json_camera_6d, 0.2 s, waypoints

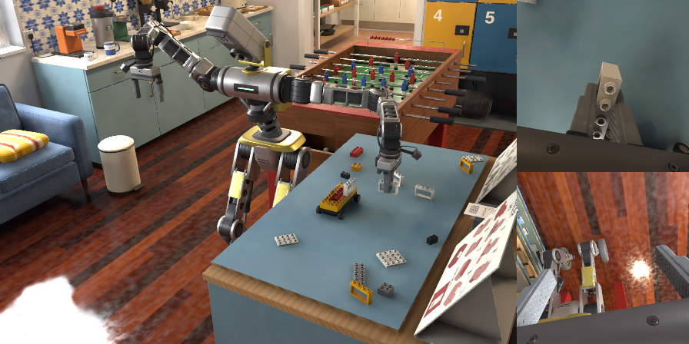R -421 -291 1966, 5 89 45, -85 -20 49, 110. L 441 54 1729, 6 89 44, -52 40 -75, 15. Base. Camera 1743, -5 -89 -45
{"right": {"position": [-0.421, -0.291, 1.966], "rotation": [-0.528, 0.406, -0.745, -0.847, -0.197, 0.493], "gripper": 0.110}, "left": {"position": [0.441, 0.054, 1.729], "rotation": [0.850, 0.190, -0.492, -0.524, 0.404, -0.750], "gripper": 0.015}, "base": [0.000, 0.000, 0.000]}

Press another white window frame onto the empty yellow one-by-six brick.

{"right": {"position": [-0.421, -0.290, 1.966], "rotation": [-0.528, 0.407, -0.745, -0.848, -0.197, 0.493], "gripper": 0.110}, "left": {"position": [0.417, 0.023, 1.717], "rotation": [0.729, 0.272, -0.628, -0.683, 0.363, -0.634], "gripper": 0.000}, "base": [0.000, 0.000, 0.000]}
